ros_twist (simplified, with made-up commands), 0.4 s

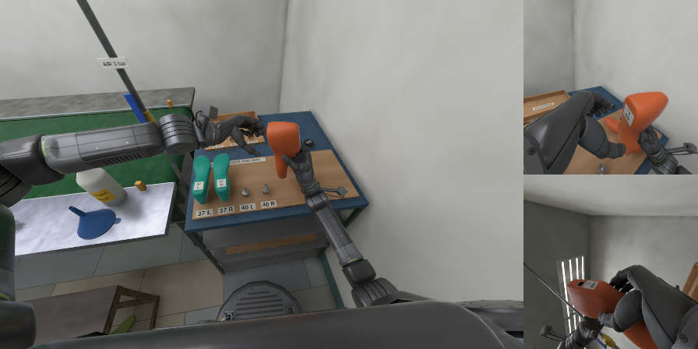R 468 -119 1097, 3 75 66, 91 -30 29, 46, tips 14 15 124, 20 75 125, 3 77 125, -12 76 122, -28 76 109. L 478 -34 1123, -9 -77 -64, -94 27 -19, 70, tips 15 -5 125, 21 -89 126, 4 -89 125, -13 -90 122, -28 -91 108. Base. Head -5 50. Camera 71 -6 1456, 64 -5 -77, -8 -100 0

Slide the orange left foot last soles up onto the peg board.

right_twist: {linear: {x: -0.006, y: 0.004, z: 0.001}, angular: {x: 0.01, y: -0.01, z: 0.03}}
right_gripper: {position: 0.031}
right_thumb: {thumb_x: 0.000, thumb_y: 0.000, thumb_z: 0.000}
right_index: {index_x: 0.000, index_y: 0.000, index_z: 0.000}
right_middle: {middle_x: 0.000, middle_y: 0.000, middle_z: 0.000}
right_ring: {ring_x: 0.000, ring_y: 0.000, ring_z: 0.000}
right_little: {little_x: 0.000, little_y: 0.000, little_z: 0.000}
left_twist: {linear: {x: 0.000, y: -0.002, z: -0.001}, angular: {x: 0.00, y: 0.00, z: 0.00}}
left_gripper: {position: 0.070}
left_thumb: {thumb_x: 0.000, thumb_y: 0.000, thumb_z: 0.000}
left_index: {index_x: 0.000, index_y: 0.000, index_z: 0.000}
left_middle: {middle_x: 0.000, middle_y: 0.000, middle_z: 0.000}
left_ring: {ring_x: 0.000, ring_y: 0.000, ring_z: 0.000}
left_little: {little_x: 0.000, little_y: 0.000, little_z: 0.000}
cmd_vel: {linear: {x: 0.000, y: 0.000}, angular: {z: 0.000}}
head: {pan: 0.00, tilt: 0.00}
